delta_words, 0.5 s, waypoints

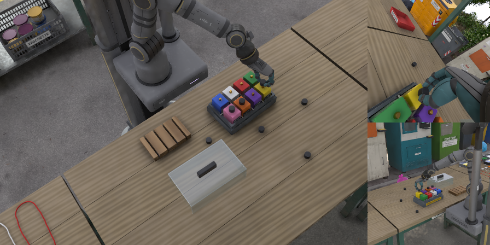R 164 1168 856, 0 100 1, 82 0 -57, 16, tips 13 24 104, 20 52 105, 6 52 105. Base. Camera 1285, -9 85 51, 99 10 0

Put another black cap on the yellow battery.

R down 7 near 3 tipaway 0 close 15t500506499i499496499m500496498 B500500500
